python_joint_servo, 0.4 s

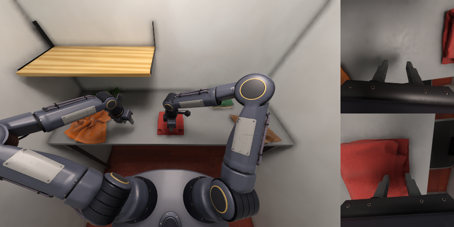R joints -7 48 32 101 -49 59 155, 421 -5 854, 0 0 -100, -100 -1 0, 36. L joints 60 37 71 113 -59 60 27, 435 257 888, 16 -12 -98, -18 -98 9, 41. Torso joints 462. Base. Head 0 52. Camera 48 1 1468, 61 0 -79, 0 -100 0
right.servo_j([-0.114, 0.835, 0.561, 1.765, -0.848, 1.035, 2.712])
right.gripper.move(0.036)
left.servo_j([1.051, 0.644, 1.239, 1.969, -1.030, 1.054, 0.474])
left.gripper.move(0.041)
torso.move(0.462)
base.move(0.000, 0.000, 0.000)
head.move(0.000, 0.908)

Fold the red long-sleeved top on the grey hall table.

right.servo_j([-0.139, 0.897, 0.511, 1.765, -0.884, 0.976, 2.761])
right.gripper.move(0.033)
head.move(0.002, 0.906)
